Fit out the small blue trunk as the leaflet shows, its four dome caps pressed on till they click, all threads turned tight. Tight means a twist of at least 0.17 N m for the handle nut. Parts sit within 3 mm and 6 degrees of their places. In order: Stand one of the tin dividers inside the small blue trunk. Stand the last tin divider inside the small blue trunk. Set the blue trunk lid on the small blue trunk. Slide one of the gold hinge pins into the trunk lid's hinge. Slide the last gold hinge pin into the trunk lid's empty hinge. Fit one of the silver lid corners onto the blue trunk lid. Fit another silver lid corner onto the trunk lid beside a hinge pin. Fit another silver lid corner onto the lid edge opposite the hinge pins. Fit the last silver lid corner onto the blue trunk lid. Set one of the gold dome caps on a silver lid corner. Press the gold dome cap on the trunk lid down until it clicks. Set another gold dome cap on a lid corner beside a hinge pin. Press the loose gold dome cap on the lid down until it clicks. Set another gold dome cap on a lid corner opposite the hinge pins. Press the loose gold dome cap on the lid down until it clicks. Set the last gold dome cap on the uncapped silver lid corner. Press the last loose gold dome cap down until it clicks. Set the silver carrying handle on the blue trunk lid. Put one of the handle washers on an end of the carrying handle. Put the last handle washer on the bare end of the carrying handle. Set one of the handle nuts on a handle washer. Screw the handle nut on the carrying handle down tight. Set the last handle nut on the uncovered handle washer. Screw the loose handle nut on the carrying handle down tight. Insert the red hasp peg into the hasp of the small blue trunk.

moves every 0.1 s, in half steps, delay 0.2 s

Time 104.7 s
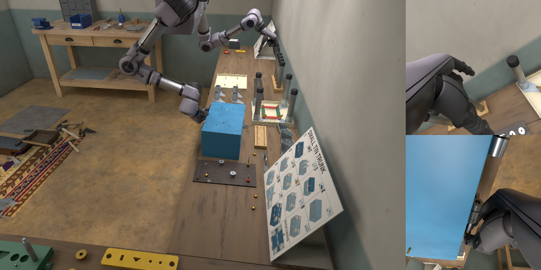C533 R503680585555504584476596512000t515534624i521555626m505545562r488543556l472540551e416606561 L598626682505600500400505505071t515512623i526395624m505456575r489460566l473463560e503619699

R496500482
R496500482
R497500482
R497500482
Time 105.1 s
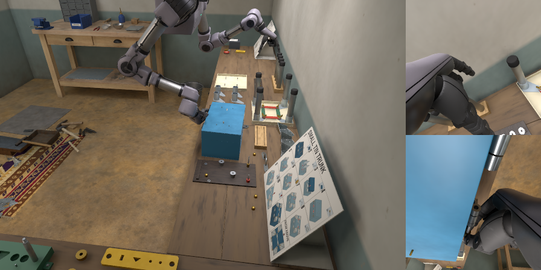C533 R502680582555504584476596512000t515534624i521555626m505545562r488543556l472540551e415605556 L598626682505600500400505505071t515512623i526395624m505456575r489460566l473463560e503619699

R496500484
R496500484
hold
hold
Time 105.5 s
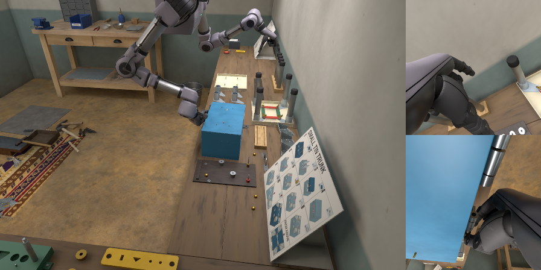C533 R502680578555504584476596512000t515534624i521555626m505545562r488543556l472540551e415605551 L598626682505600500400505505071t515512623i526395624m505456575r489460566l473463560e503619699

hold
R500500500t502509497i499491496
Rt501503499i500497499
Rt500499500i500501500
